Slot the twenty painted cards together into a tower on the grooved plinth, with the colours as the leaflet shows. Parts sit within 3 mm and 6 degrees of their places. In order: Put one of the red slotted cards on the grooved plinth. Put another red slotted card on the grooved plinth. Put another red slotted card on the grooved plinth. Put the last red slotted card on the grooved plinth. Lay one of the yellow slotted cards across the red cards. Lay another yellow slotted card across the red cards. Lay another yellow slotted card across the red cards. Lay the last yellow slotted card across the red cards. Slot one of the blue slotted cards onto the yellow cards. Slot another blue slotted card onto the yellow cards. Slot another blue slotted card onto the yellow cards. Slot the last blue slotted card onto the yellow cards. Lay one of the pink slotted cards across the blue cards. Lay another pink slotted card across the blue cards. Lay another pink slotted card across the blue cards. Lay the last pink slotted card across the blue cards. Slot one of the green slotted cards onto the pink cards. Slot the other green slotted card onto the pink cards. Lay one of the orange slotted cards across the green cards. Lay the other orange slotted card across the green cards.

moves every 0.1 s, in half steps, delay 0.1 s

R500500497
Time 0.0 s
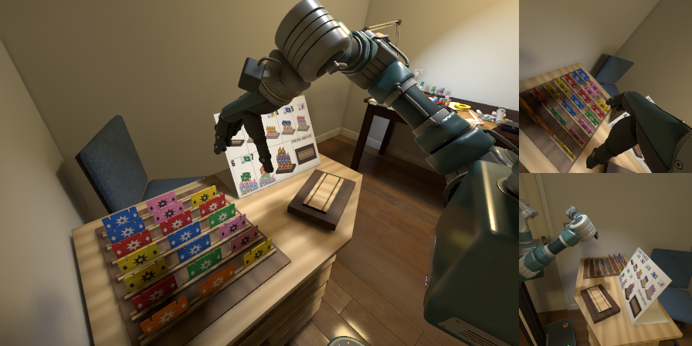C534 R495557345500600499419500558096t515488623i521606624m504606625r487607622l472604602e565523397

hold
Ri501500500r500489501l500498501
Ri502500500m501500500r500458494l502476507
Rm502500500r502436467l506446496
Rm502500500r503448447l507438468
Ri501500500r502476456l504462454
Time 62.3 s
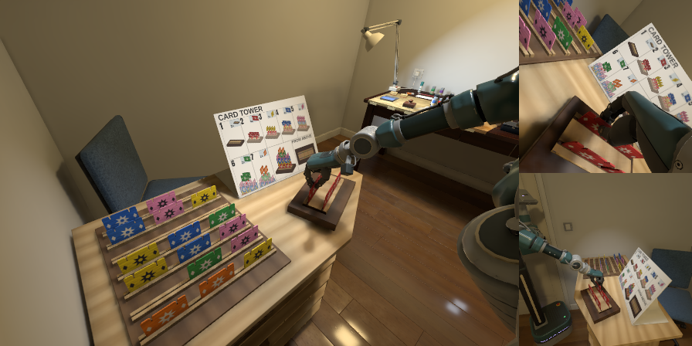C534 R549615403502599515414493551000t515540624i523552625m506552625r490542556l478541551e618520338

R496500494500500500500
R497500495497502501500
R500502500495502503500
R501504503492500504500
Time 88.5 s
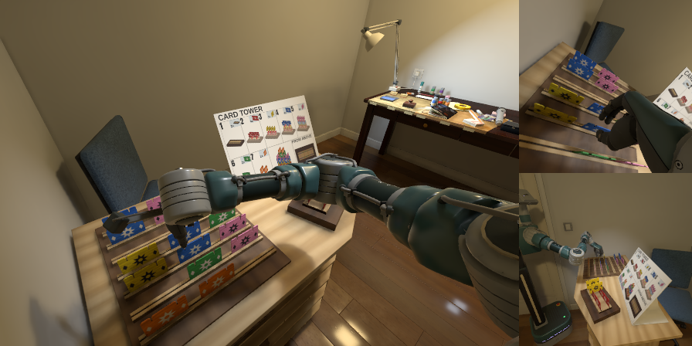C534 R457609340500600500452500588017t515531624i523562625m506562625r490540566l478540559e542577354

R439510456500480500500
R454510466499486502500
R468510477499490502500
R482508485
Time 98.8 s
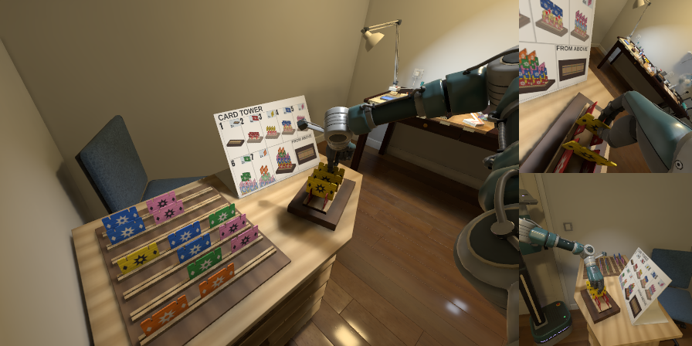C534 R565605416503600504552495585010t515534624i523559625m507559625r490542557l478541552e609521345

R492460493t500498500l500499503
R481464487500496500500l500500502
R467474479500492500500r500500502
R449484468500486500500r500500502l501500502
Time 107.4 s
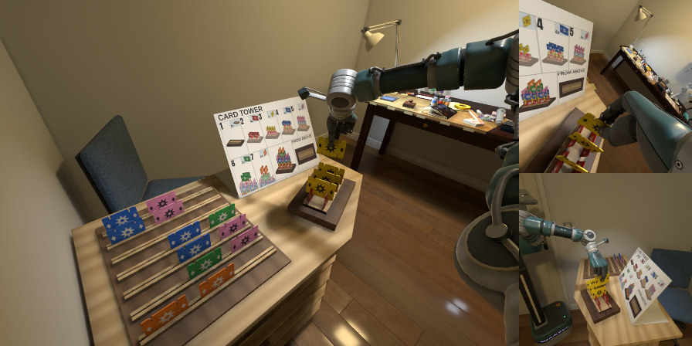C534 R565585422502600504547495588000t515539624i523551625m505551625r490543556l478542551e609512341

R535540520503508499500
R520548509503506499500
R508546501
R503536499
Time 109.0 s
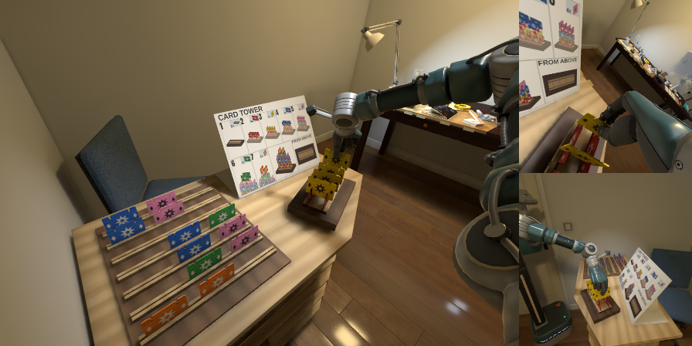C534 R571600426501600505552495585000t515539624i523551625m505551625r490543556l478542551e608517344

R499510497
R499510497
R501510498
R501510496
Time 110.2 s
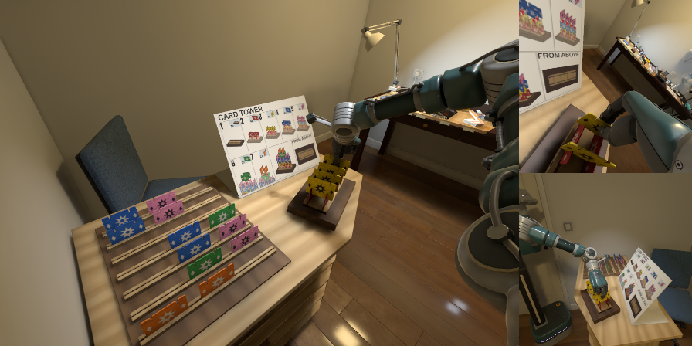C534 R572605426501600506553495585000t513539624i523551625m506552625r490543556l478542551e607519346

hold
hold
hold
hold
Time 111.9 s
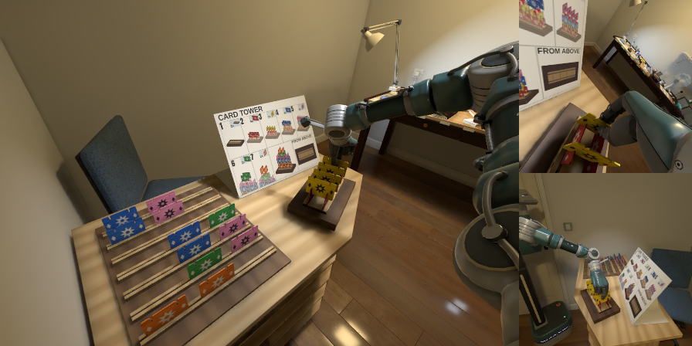C534 R571607426507600504555493583000t514539624i523551625m506552625r490543556l478542551e605522348

R501496496t500499500i500501500m500501500
hold
R501494498t500499500i500502500m500502500
Rt500498500i500502500m500502500
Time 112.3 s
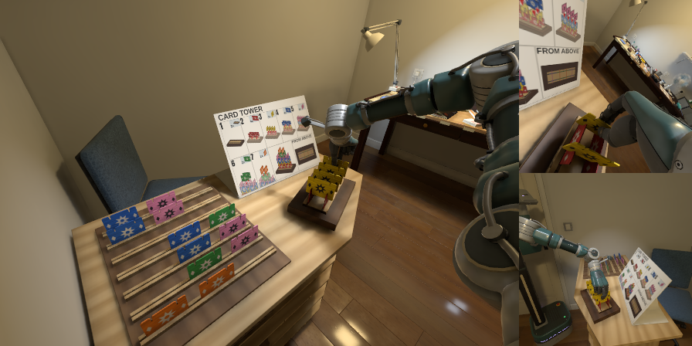C534 R571607426507600504555493583001t514537624i523552626m506553626r490543556l478542551e605521348

R501494498t500497500i500503500m500503500
R499486497t500493500i500509500m500509500r500499502l500499501
R499472497t501495500r500498506l501498505
R499460496t501497500r500499505l500498504
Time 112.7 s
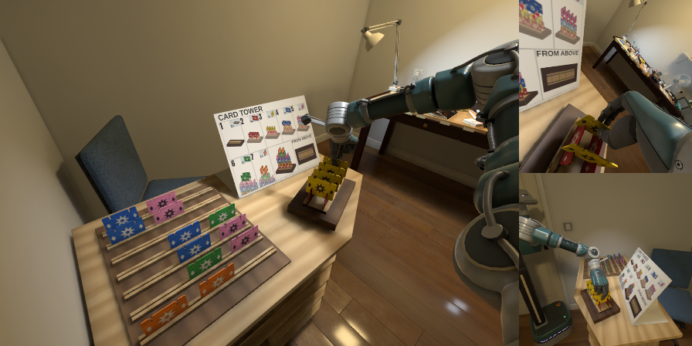C534 R571604427507600504555493583014t514532624i523560625m507561625r490542558l478541552e605520347

R496452492500498500500r500499503l501498504
R484456486500494500500r500498503l500499504
R468468475500490500500r500498504
R451482463497484501500r500499503
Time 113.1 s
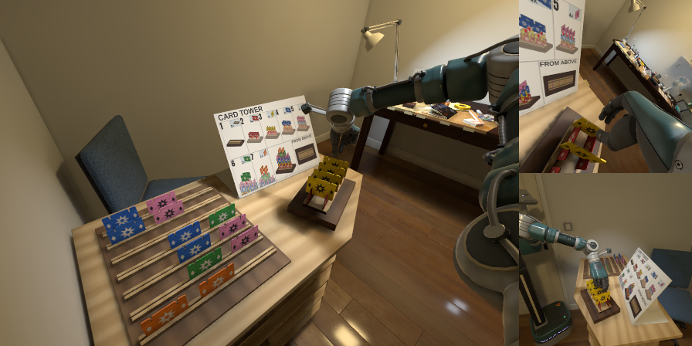C534 R569596424507600505552493585017t515531624i524562625m507563626r490540562l478539557e607517345

R436492451497478501500r500500502l501500502
R425502441497474501500r500501501
R416508436499472502500r500501501
R412514435497472501500
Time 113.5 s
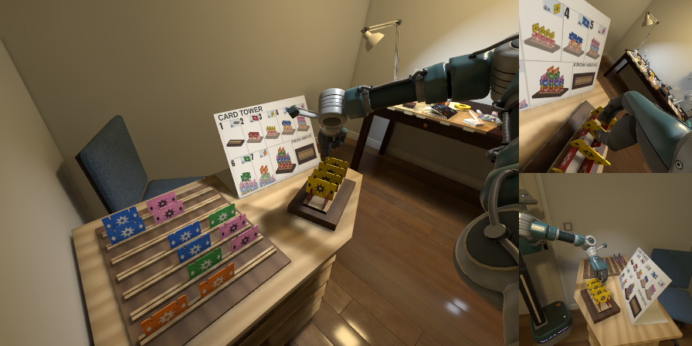C534 R554595414505600504537494593017t515531624i524562625m507563626r490540565l479539560e607516344

R412516435497472501500r500500501
R413516433497470501500
R414516434497470501500
R414516434497470501500
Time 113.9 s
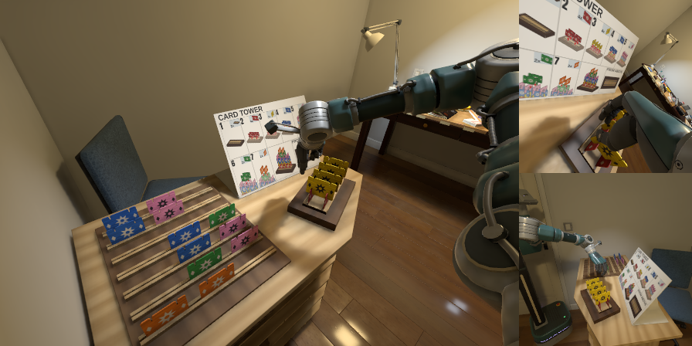C534 R532598398504600504513496599017t515531624i524562625m507563626r490540566l479539560e603523349

R414514434497470501500
R412514435497472501500
R412516435497472501500
R413516433499470502500
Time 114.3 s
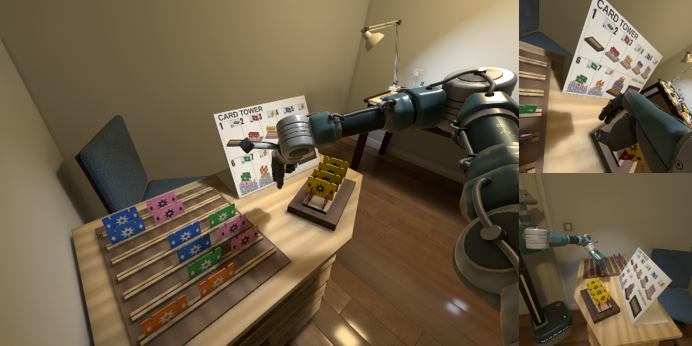C534 R513602384503600503491497600017t515531624i524562625m507563626r490540566l479539560e596537356

R414514434499470502500
R414514434497470501500
R414514436497472501500
R414514436499472502500
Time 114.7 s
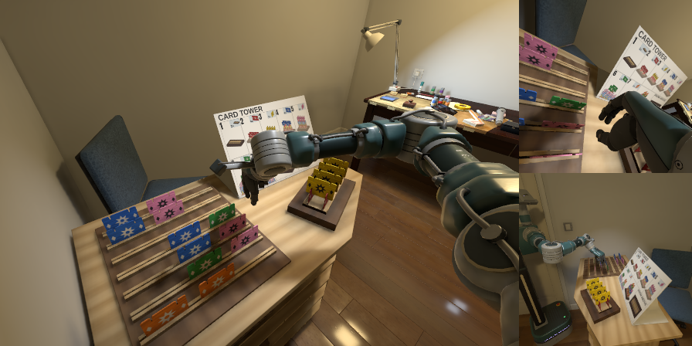C534 R494605370502600502469499595017t515531624i524562625m507563626r490540566l479539560e584558359

R414516434499470502500
R414516434499470502500
R416514436497472501500
R425514441497474501500
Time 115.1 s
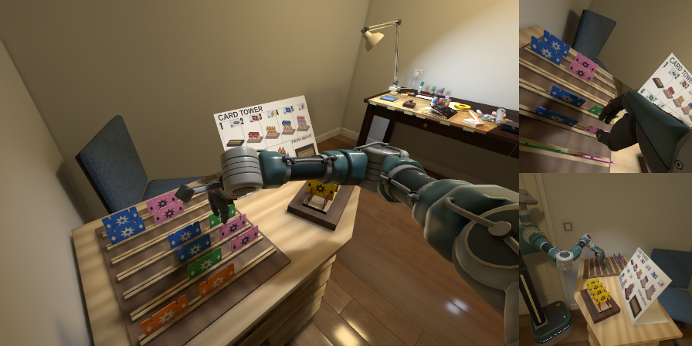C534 R477609358501600501451499587017t515531624i524562625m507563626r490540566l479539560e571572358

R437512450499478502500
R454512462499484502500
R469512473499490502500
R482510484499494502500
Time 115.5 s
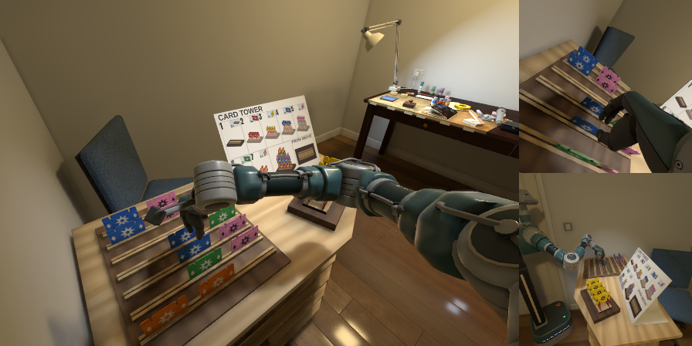C534 R464612348500600500439500579017t515531624i524562625m507563626r490540566l479539560e557581355

R494506492
R501502498
hold
hold
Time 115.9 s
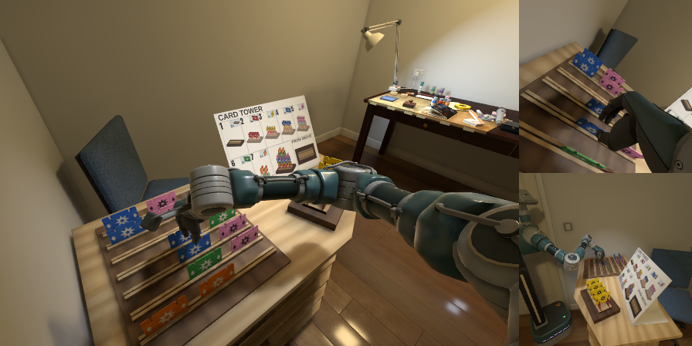C534 R463613348500600500438500578017t515531624i524562625m507563626r490540566l479539560e556582354

hold
R503506499
R503520499i500499500m500499500
R502530501t500504500i500495500m500494500
R503534499
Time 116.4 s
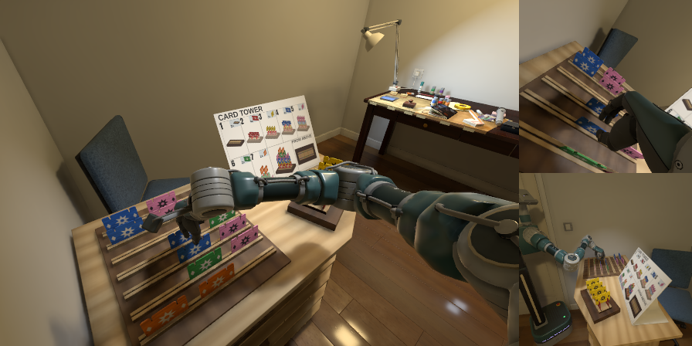C534 R463616348500600500438500578016t515531624i524562625m507562626r490540566l479539560e557583354

R501528496t500504500i500494500m500494500
R501518496t500504500i500494500m500494500
R501510498t500504500i500494500m500494500
R501506498t500504500i500495499
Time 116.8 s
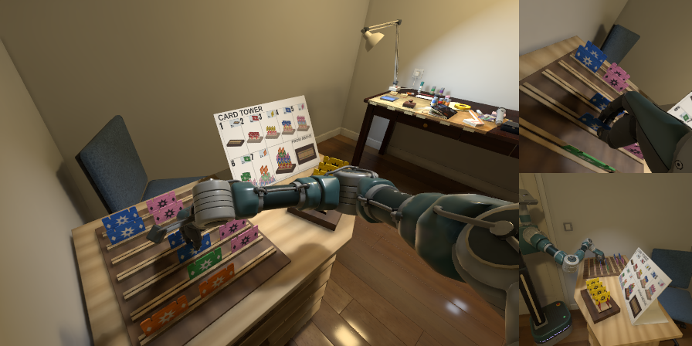C534 R463622348500600500438500578003t515536624i524555626m507554626r490540566l479539560e558585353

Rt500504500m500497499
Rt500503499
Rt501508497i499496498m499496497r500501498l500501498
Rt501512495i498494497m499494496r500500497l501500497
Ri498494498m499494497
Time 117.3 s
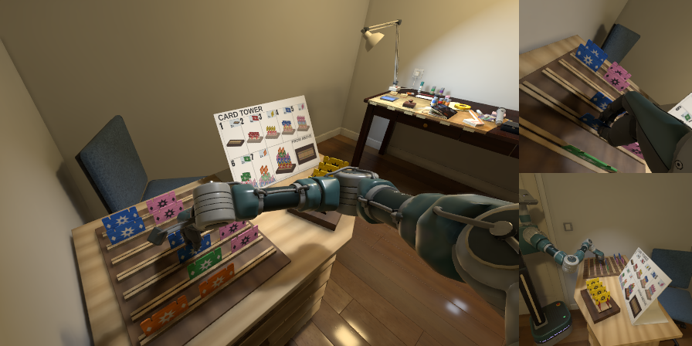C534 R463623348500600500438500578000t515538624i524551625m506551625r490540565l479539558e558585353

Rr500500497l501500497
Rr500500497
R501490498r500500497l500500497
R501474498
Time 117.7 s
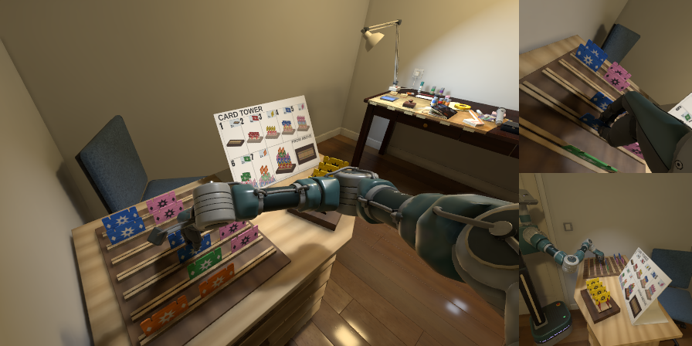C534 R463622348500600500438500578000t515538624i523551625m506551625r491540561l479539555e558585353

R501454498r500500497l500500498
R503440497
R509434503
R522434511500498500500r499501498l500501498
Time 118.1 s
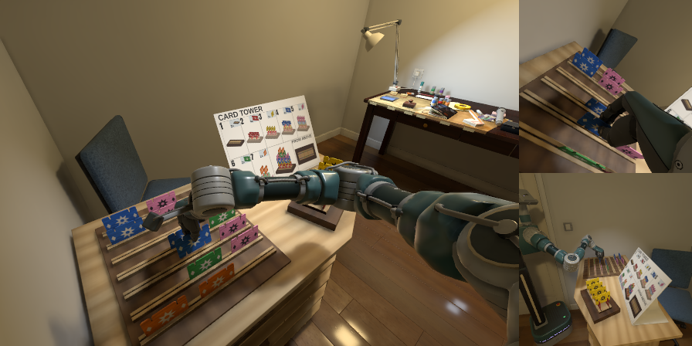C534 R463612348500600500438500578000t515538624i523551625m506551625r491540559l479539553e557582354

R539440523502496501500
R556450533500494500500
R571462540500494500500r500502499l500501499
R581470548500494500500
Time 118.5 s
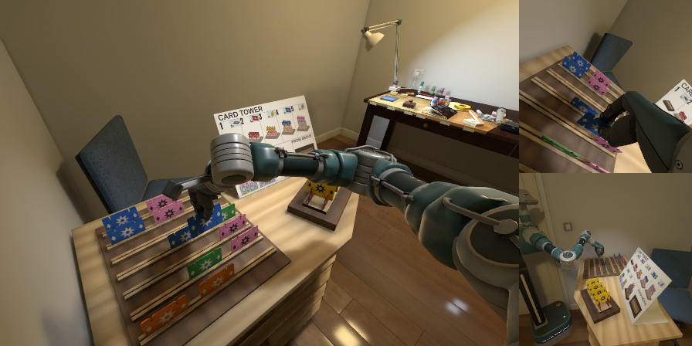C534 R473600354499600500435499576000t515538624i523551625m506551625r490541557l479540551e565574358

R588478552500492500500
R590482553500492500500
R590482553500492500500
R589482555500492500500
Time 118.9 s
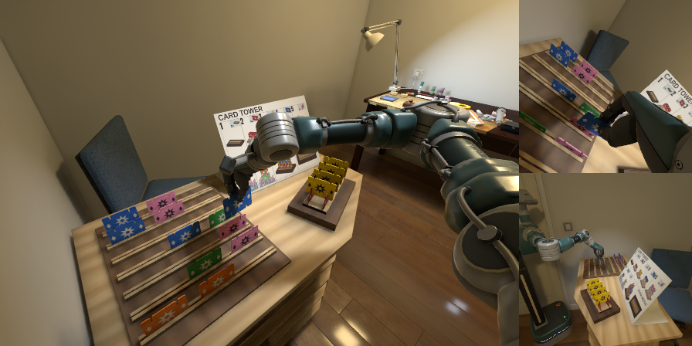C534 R494595368499600501430499572000t515538624i523551625m506551625r490542556l478541551e595537356

R591482555500492500500
R591482555499492502500
R591482555499494502500
R591482557499494502500
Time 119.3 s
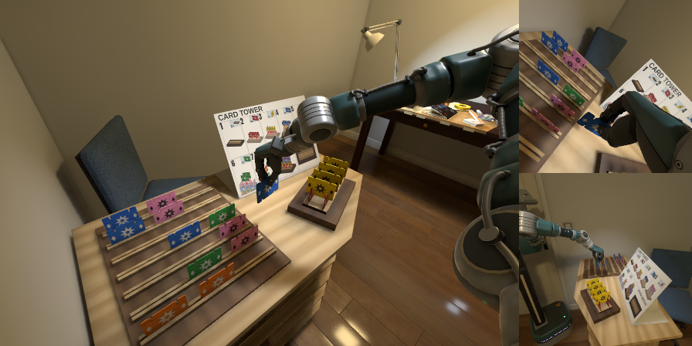C534 R511592379499600501426498568000t515538624i523551625m506551625r490542556l478541551e604515345

R589482557502492501500
R589482555502492501500
R589484555502492501500
R587484554500492500500
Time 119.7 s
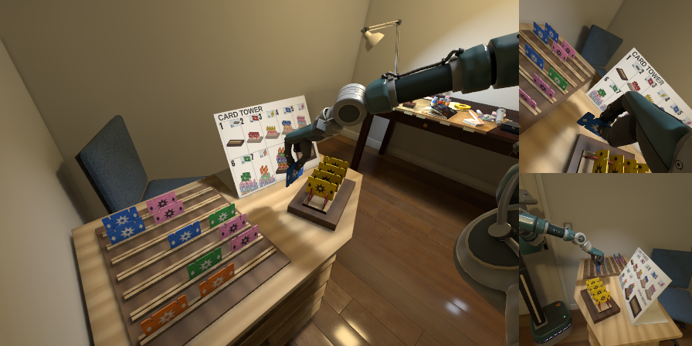C534 R534588393497600502423496563000t515538624i523551625m506551625r490542556l478541551e616509333

R587484554500492500500
R586484554500490500500
R586484554503490499500
R586486554503492499500
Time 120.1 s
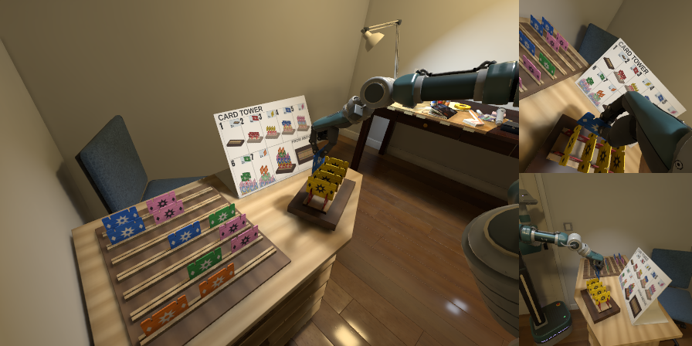C534 R551585404496600502419496559000t515538624i523551625m506551625r490542556l478541551e624518330

R582490550500492500500
R573498547500492500500
R557508538
R542518526501496498500
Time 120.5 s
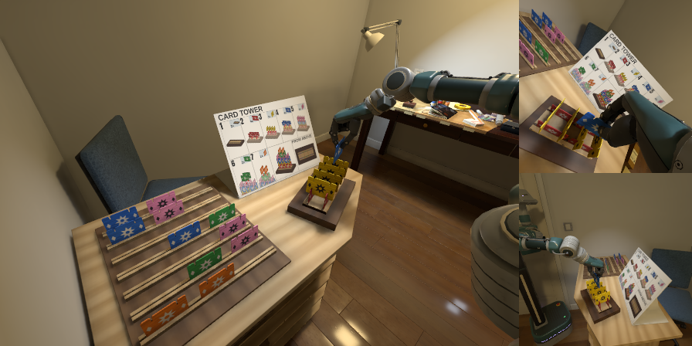C534 R568584415495600502416495554000t515538624i523551625m506551625r490542556l478541551e628528330

R525522514
R509522505
R501516498
hold
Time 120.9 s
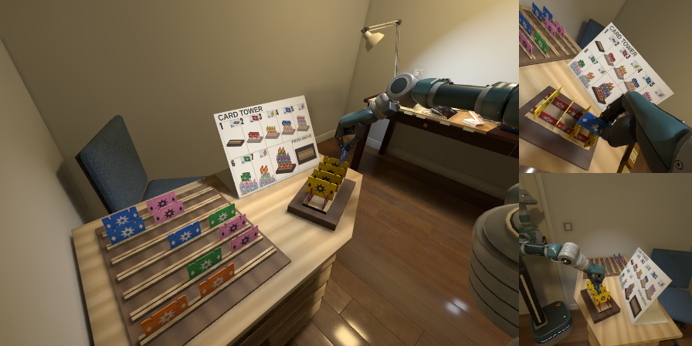C534 R573589418496600502415495553000t515538624i523551625m506551625r490542556l478541551e628532331

hold
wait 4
R499500497501500503500
R499504496500498506500
R499508496499498508500
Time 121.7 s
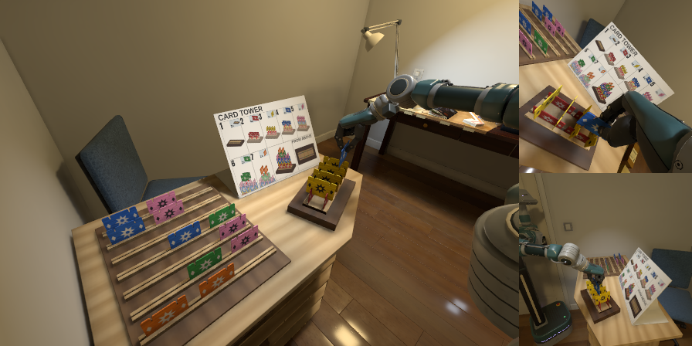C534 R573589418495600503415494553000t515538624i523551625m506551625r490542556l478541551e629533331

R497510497
R497512497
R496510499
R498510499
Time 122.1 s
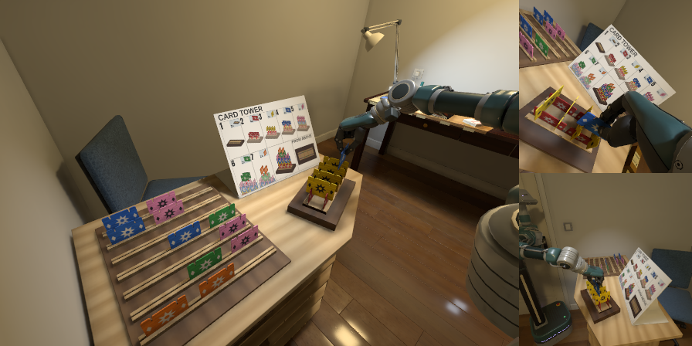C534 R573592418492600502415492552000t515538624i523551625m506551625r490542556l478541551e629535331

R499510497
R499510497
R499510497
R499510497
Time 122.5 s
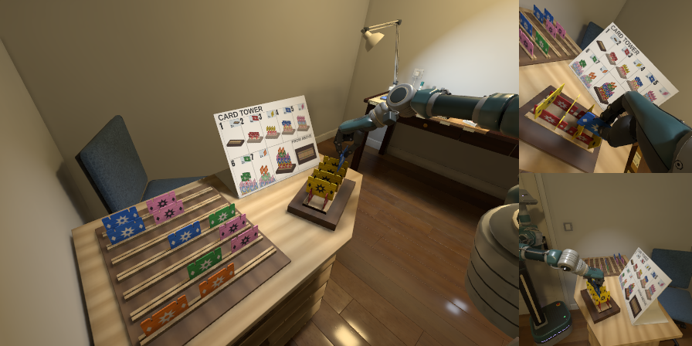C534 R573594418492600502415492552000t515538624i523551625m506551625r490542556l478541551e629535331

R499510497
R498508499
R498508499
R497508497
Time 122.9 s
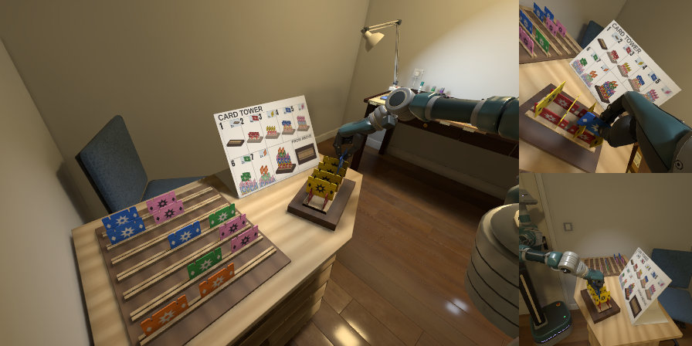C534 R573596418492600502415492552000t515538624i523551625m506551625r490542556l478541551e629536331

R497506497
R499504497
hold
hold
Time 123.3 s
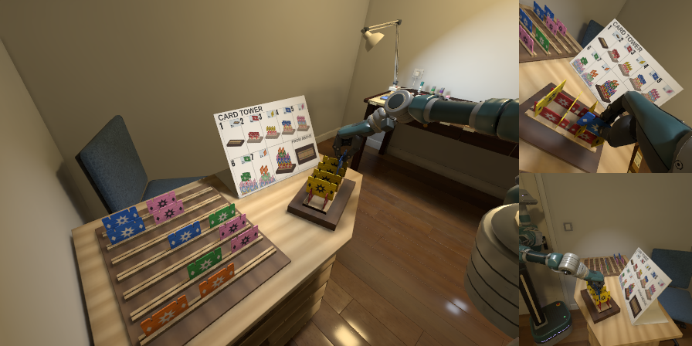C534 R573598418492600502415492552000t515539624i523551625m506551625r490542556l478541551e629537332

hold
Rt501506499i499497499m500497499
R498498499t500499500i500499500m500499500
R498496499i500501500m500501500
Rt500499500i500502500m500502500
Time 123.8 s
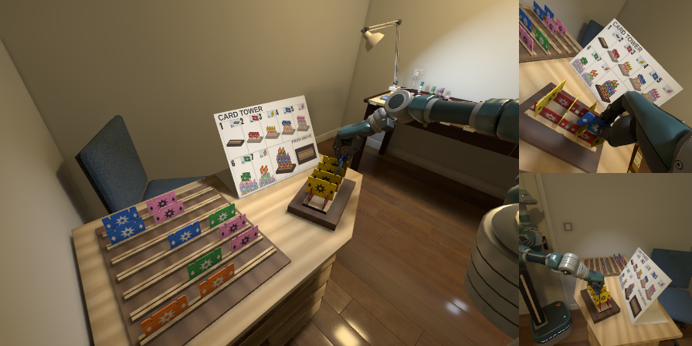C534 R573598418492600502415492552000t515538624i523551625m506551625r490542556l478541551e629537332

R497496497t500499500i500503500m500503500
R497494497t500498500i500503500m500503500
R499488497t500493500i500509500m500509500r500500503l500500502
R499476497t500495500r500499504l500499503
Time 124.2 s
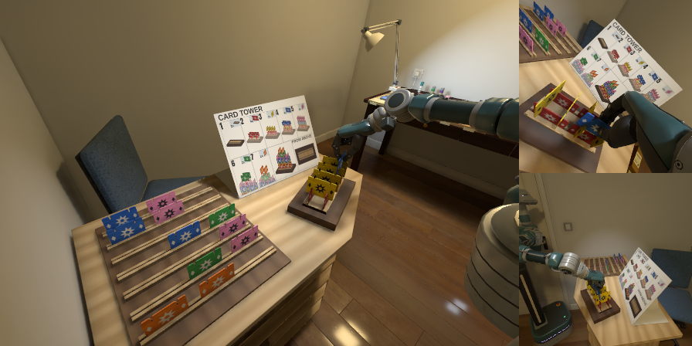C534 R573597418492600502415492552005t515535624i523555625m506555625r490542556l478541551e629536332

R497464497t500497500r500497505l501498506
R491458495r500499505l500499504
R478466489498502499500m500501500r500500504
R461478479r500501503l500500502
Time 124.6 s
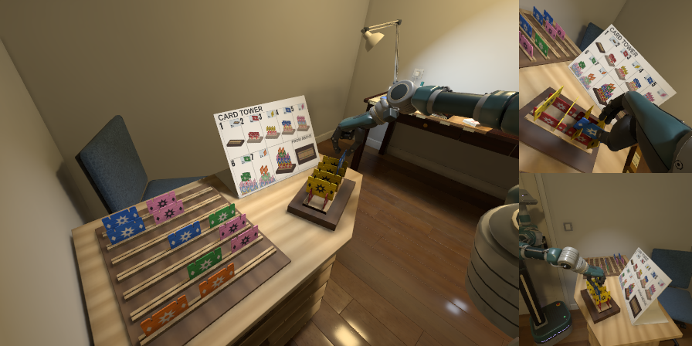C534 R572590418492600502415492552016t515531624i523562625m506562625r490540562l479539556e629534331

R442490470501504498500r500500502
R427500461501506498500r500500502
R414510455501508498500l501500502
R408516453501508498500r500500501
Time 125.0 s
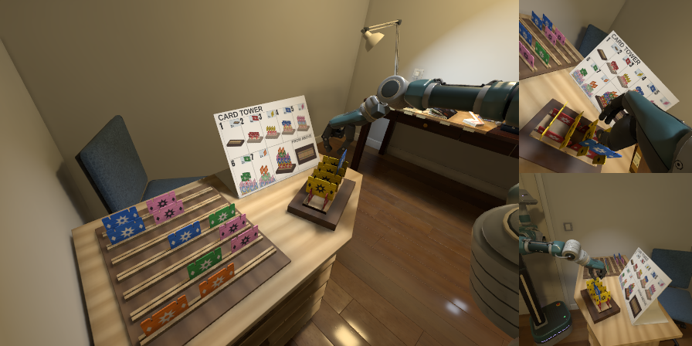C534 R559588411493600502417493556016t515531624i523562625m506563625r490540565l478539558e627527331

R404520452498508499500
R405520450498508499500
R405520450501508498500
R405520450500508500500
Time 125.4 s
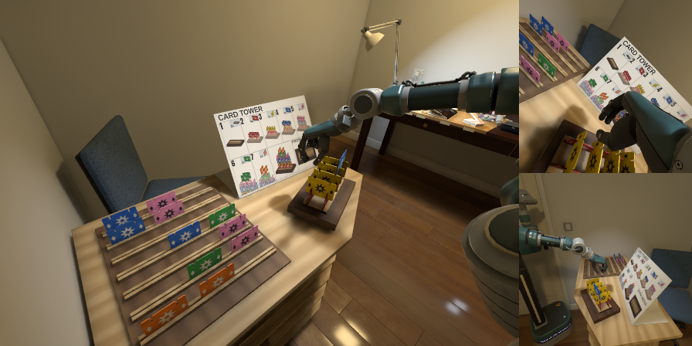C534 R541592402495600502420495560016t515531624i523562625m506563625r490540566l479539560e621520335

R403522449498508499500
R405522450498508499500
R405522450500508500500
R405520450500508500500
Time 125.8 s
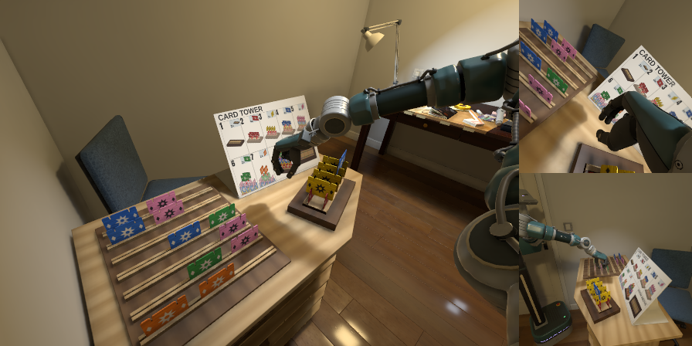C534 R520597392496600501423496564016t515531624i523562625m506563625r490540566l479539560e609516343

R405518450501508498500
R406518452501508498500
R404520452500508500500
R405520450500508500500
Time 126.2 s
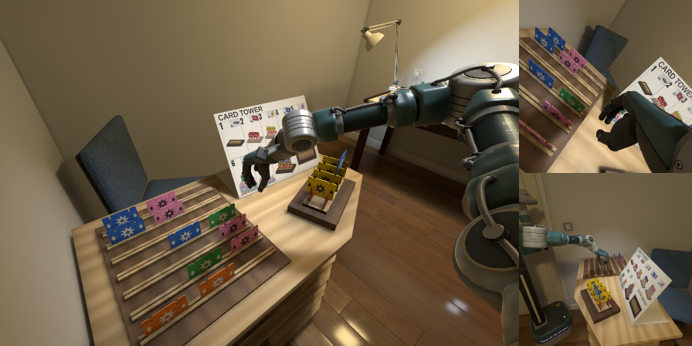C534 R499601381497600501427498569016t515531624i523562625m506563625r490540566l479539560e598533354

R405520450501508498500
R407518450501508498500
R407518450501508498500
R409520451501508498500
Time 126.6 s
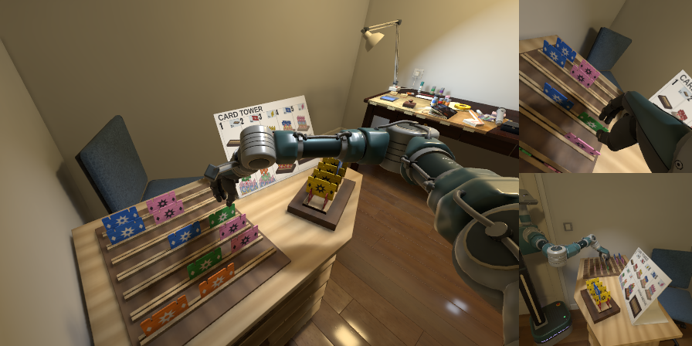C534 R476607370499600500433499574016t515531624i523562625m506563625r490540566l479539560e573568359

R416520453501506498500
R429518460502506501500
R445516469502504501500
R463514477500502500500
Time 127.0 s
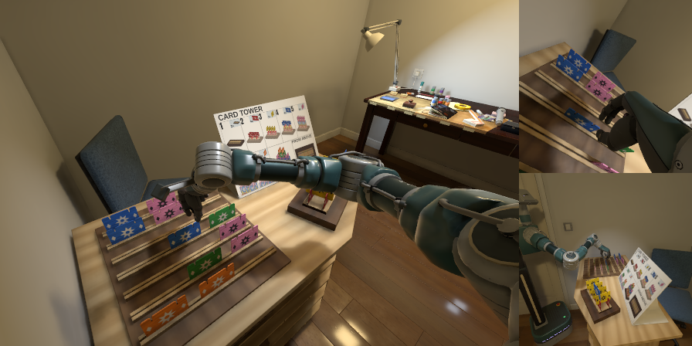C534 R458611361500600500436500577016t515531624i523562625m506563625r490540566l479539560e554580355

R481510487500502500500
R494506494
R499502496
hold
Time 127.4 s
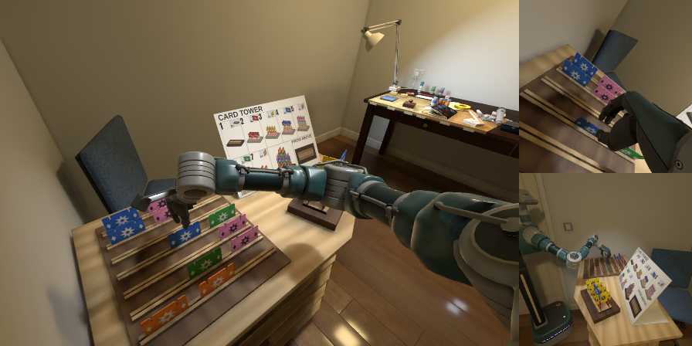C534 R454613359500600500437500578016t515531624i523562625m506563625r490540566l479539560e551582354

R501500498
hold
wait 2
R501504496
R501516496
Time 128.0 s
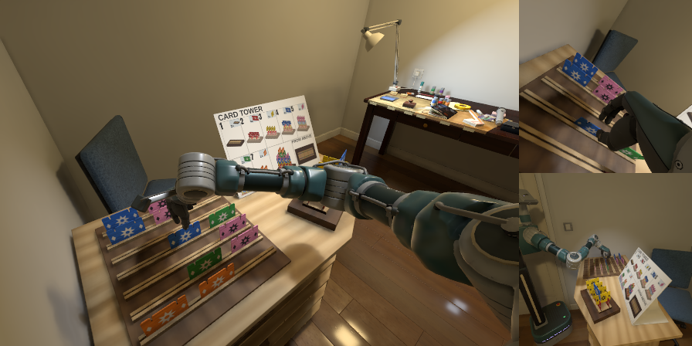C534 R454614359500600500437500578016t515531624i523562625m506563625r490540566l479539560e551582354

R501526496t500504500i500495500m500495500
R503530499
R503526499t500504500i500495500m500495500
R501520496t500504500i500494500m500494500
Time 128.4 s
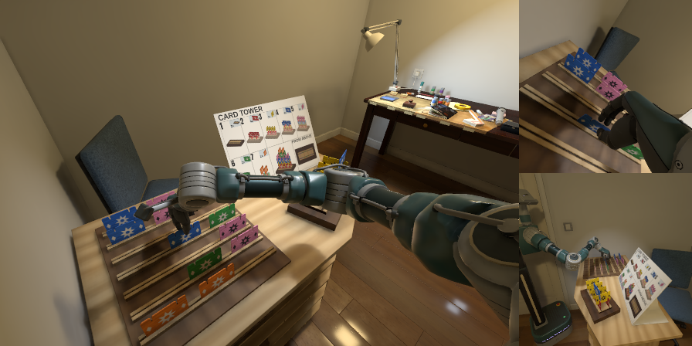C534 R454620359500600500437500578008t515535624i523557626m506558625r490540566l479539560e552584353

R501512496t500504500m500495500
R501506498t500504500i500494500m500494500
Rt500504500
Rt500501499i500498499m500499499
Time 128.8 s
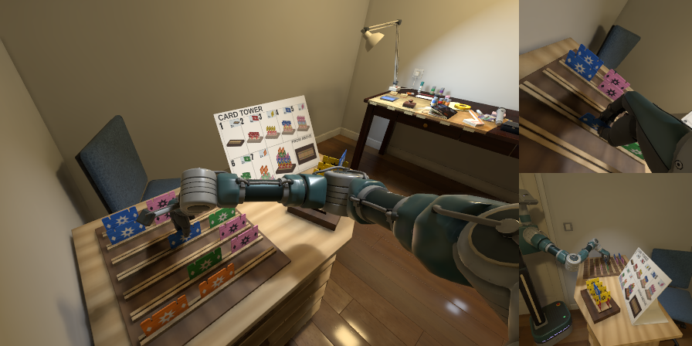C534 R454622359500600500437500578000t515538624i524553626m506553626r490540566l479539560e552585353

Rt501506498i499497498m500497498r500500499l500500499
Rt501511496i499495497m499495497r500500497l500500497
R501500496t501513496i498494498m499494497
Rr500500497
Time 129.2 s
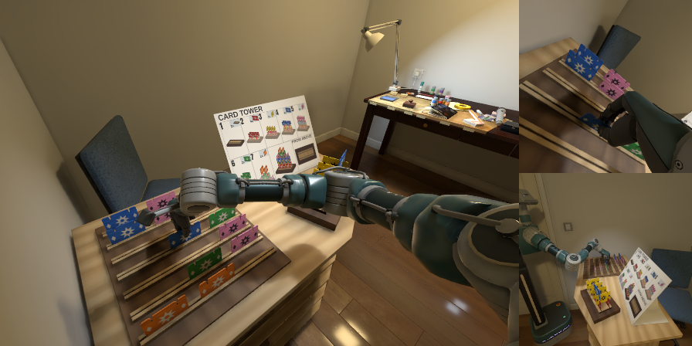C534 R454622359500600500437500578000t515539624i524552625m506552625r490540564l479539557e552585353

Rr500500497l501501498
R501490498l501501498
R501476498r500500497l501501498
R503458499r500500497l500500498
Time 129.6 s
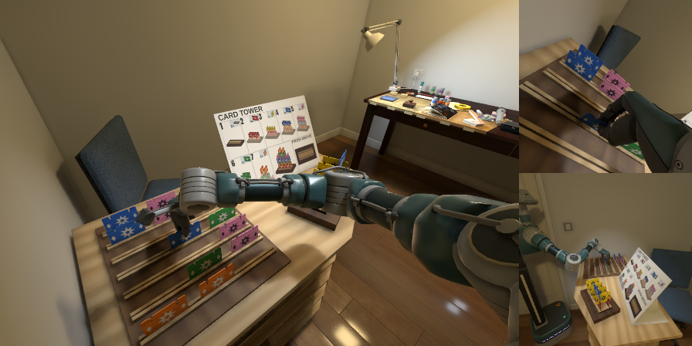C534 R454620359500600500437500578000t515539624i523552626m506552625r490540561l479540555e552584353

R504442499
R512436502i499493497r500501497l500500498
R527440507500498500500
R547446516500496500500
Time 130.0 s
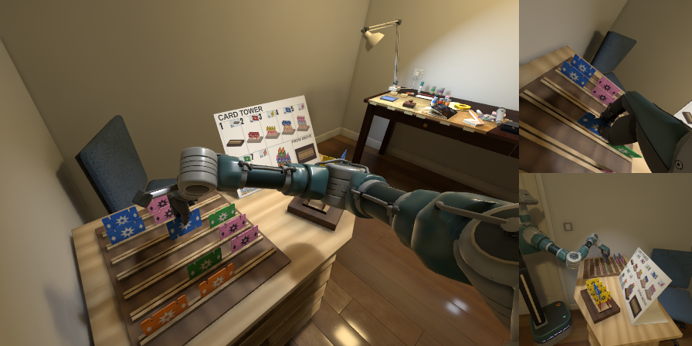C534 R457608360500600500437500578000t515539624i523551625m506552625r491541557l479540552e553580355

R568454523500494500500r499501499l500501499
R585462528500492500500
R595470531500492500500
R599478533500490500500r500501499l500501499
